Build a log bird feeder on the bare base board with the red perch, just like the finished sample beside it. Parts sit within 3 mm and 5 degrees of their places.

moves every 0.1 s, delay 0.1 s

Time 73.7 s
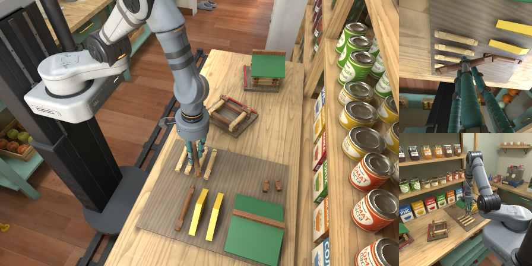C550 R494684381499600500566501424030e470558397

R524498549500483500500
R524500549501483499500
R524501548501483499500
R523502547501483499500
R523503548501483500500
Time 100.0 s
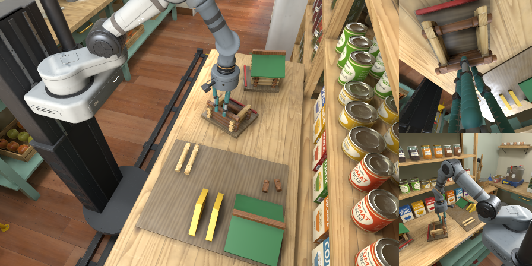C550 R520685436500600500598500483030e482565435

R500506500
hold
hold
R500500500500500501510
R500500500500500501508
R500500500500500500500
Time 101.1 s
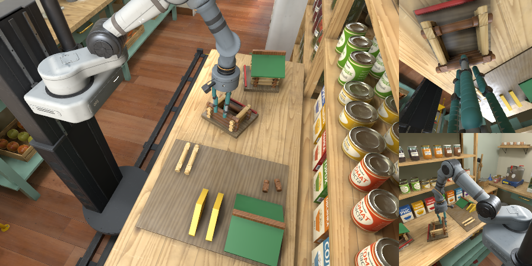C550 R520685435499600500598501483038e483565434

R516485468500495499497
R520491460499493499500
R521498456499493498500
R522502456499493498500
R521504456499493498500
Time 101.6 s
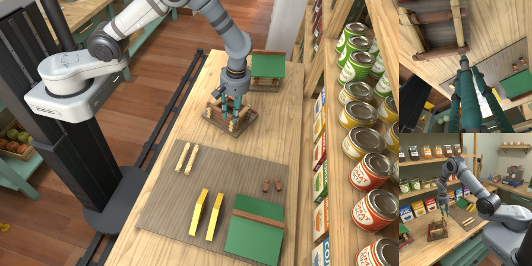C550 R529678418502600500600498493035e484564422

R522506456499493498500
R521508457499493498500
R521509457499493497500
R521510456499493497500
R521512456499493498500
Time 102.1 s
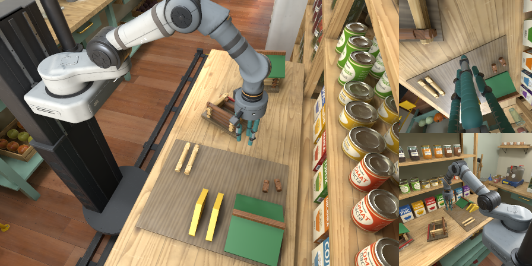C550 R541682394505600499600495507035e491573405

R521514457499493498500
R521515458498493497500
R520515462498494497500
R517516467499495498500
R513516475499496498500
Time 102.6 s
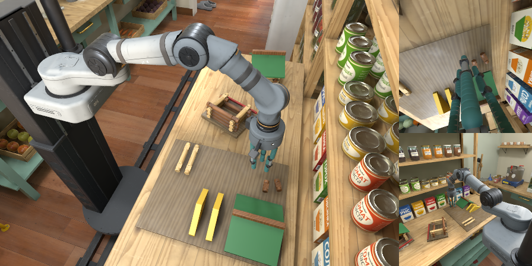C550 R552689370508600497598493520035e496589389

R509514484
R505509493500499498500
hold
hold
hold
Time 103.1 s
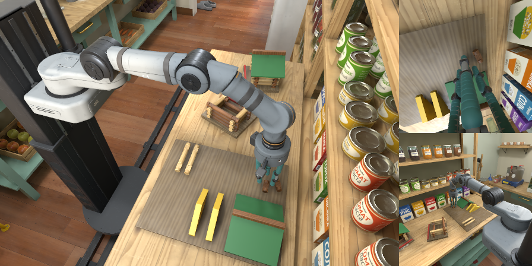C550 R556695363510599498597491524035e497600382

hold
hold
R501500501
hold
hold
hold
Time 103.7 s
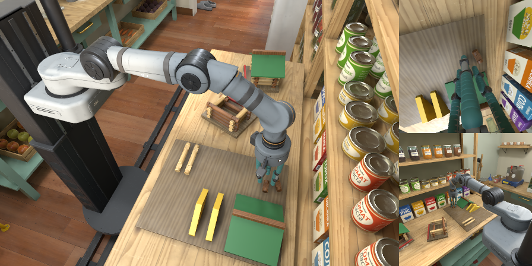C550 R557695363510599497597491524035e497600383

R500505498499498500500
R501509497
R502511498500498500500
R501511499
R501508499500500500500
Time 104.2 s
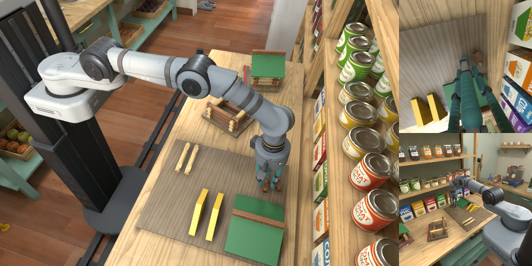C550 R557699362510599497596491527035e497604382

R501505500
hold
hold
hold
R500500500500500500481
hold
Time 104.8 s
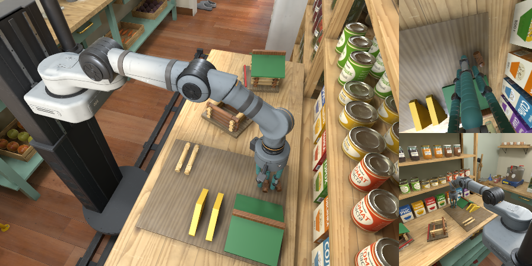C550 R557701362510599497596491526035e497607382

hold
hold
hold
hold
R499498500
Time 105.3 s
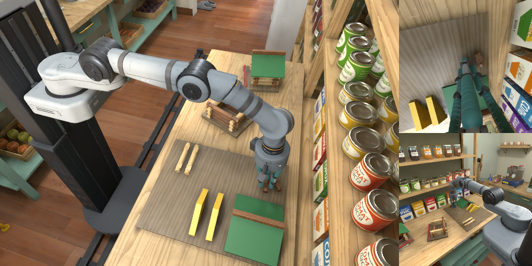C550 R557701362510599497596491526023e497607382

R499491502500499500500
R498482507500498500500
R495475517500495501500e499470515
R490472527499492502500
R487474538499489502500
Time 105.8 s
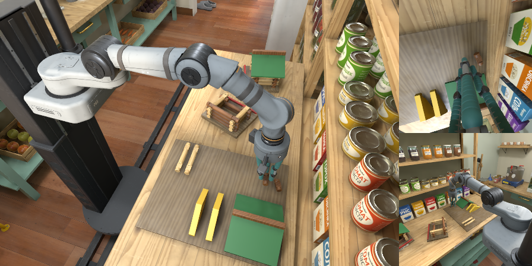C550 R556692367510599498594491532023e497597385

R485477544499487502500
R484480546500485502500
R484484547500485502500
R484487549500485502500
R484489549500485502500
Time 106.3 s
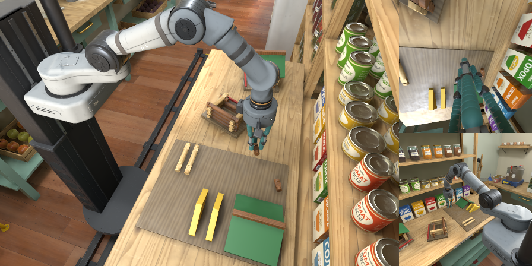C550 R547681391509600499583493556023e493576401

R484490549500485502500
R484492549500485502500
R484493549500484502500
R483495549500484502500
R483496549500485502500
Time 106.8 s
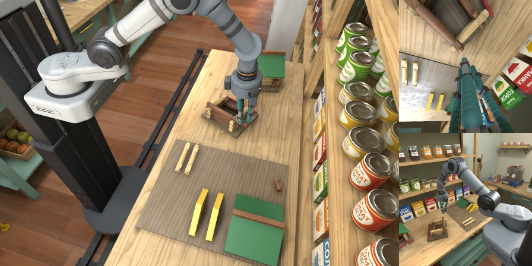C550 R538676419507600500563496578023e488565418

R484497550500485502500
R484499550500484501500
R484501549500485501500
R484503550501485501500
R484505549501485501500
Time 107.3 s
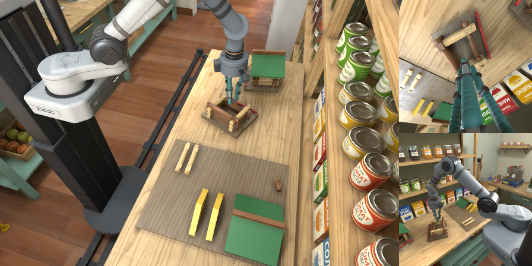C550 R529676446504600501537497593023e483562435

R486509543501487501500
R489512535501489501500
R493513523501492500500
R496512512501496500500
R498508504
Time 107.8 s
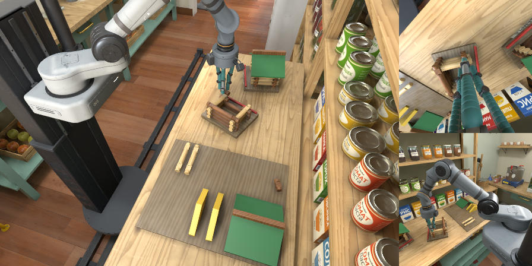C550 R522681465503600503517497598023e482564448

hold
hold
hold
R500502499
R501505499499501499500
R501508499
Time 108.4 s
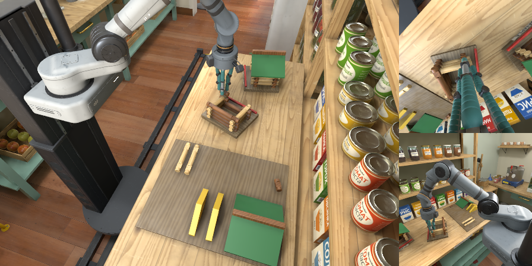C550 R522683465502600503517496598023e482566449

R500508500
R500505500
hold
hold
R500501500500500500512
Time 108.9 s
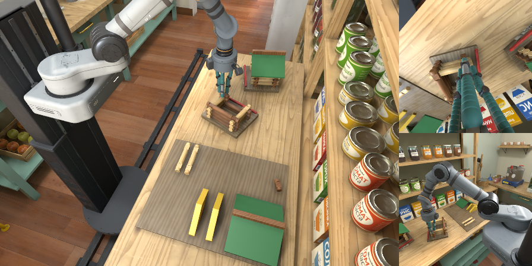C550 R522686465503600502518497598023e483567449

hold
hold
hold
R500500500
hold
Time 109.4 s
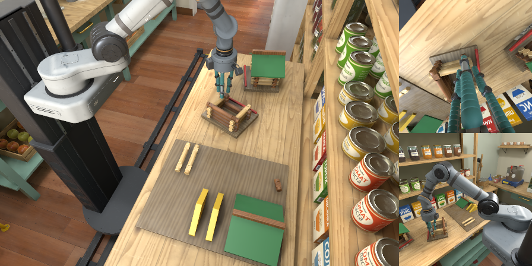C550 R522686465503600502518497598035e483567449

R500495499
R501486498
R504481490500502500500
R510481476500506499500e496490486
R516484463500509498500
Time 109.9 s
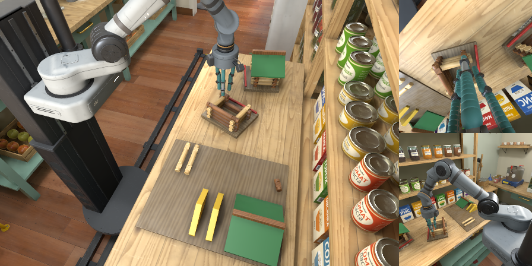C550 R523680462504600502520497598035e482564447

R518489456499510498500
R520495452499511498500
R521498451499512498500
R520501451499512498500
R520502452500511497500
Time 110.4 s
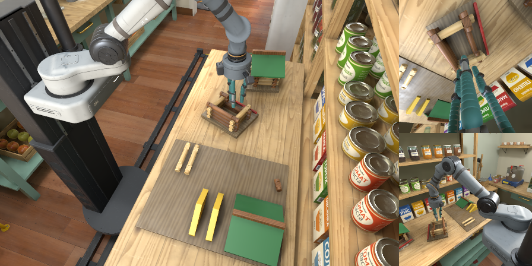C550 R534676437508600500540497592035e484562433

R520504452500511496500
R520505451500511497500
R521506452500511497500
R521506452500511496500
R520508452500511496500
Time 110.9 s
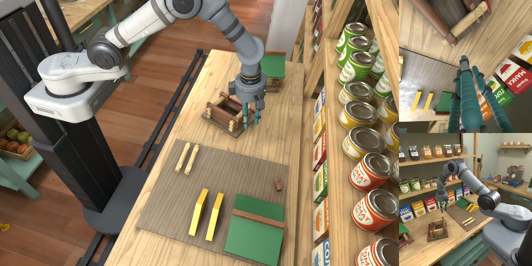C550 R546678410513599498558494581035e489567416

R520509452500511497500
R520510453500511497500
R520511453500511496500
R520513454500511496500
R520515454501511496500
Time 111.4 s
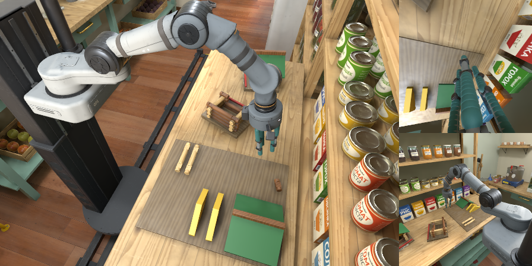C550 R557684384518598496574490567035e494578400

R518518457501509496500
R516519465500508496500
R512518476500506497500
R507516487500503498500
R504512494
